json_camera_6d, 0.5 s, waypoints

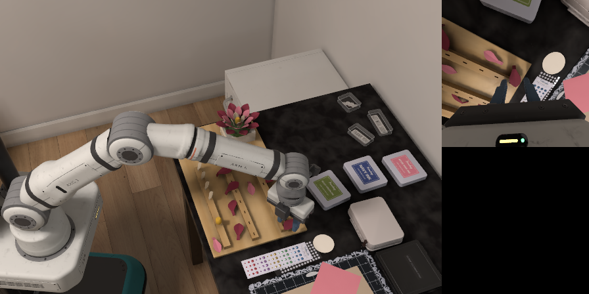R 177 197 1422, 5 63 77, 77 47 -43, 36. Base. Camera 1258, -2 -65 -76
{"arm": {"position": [0.177, 0.197, 1.422], "rotation": [0.636, -0.616, 0.464, 0.770, 0.472, -0.429], "gripper": 0.036}, "base": [0.000, 0.000, 0.000]}

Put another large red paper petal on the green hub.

{"arm": {"position": [0.177, 0.201, 1.428], "rotation": [0.636, -0.617, 0.463, 0.770, 0.472, -0.430], "gripper": 0.036}, "base": [-0.001, 0.000, 0.000]}
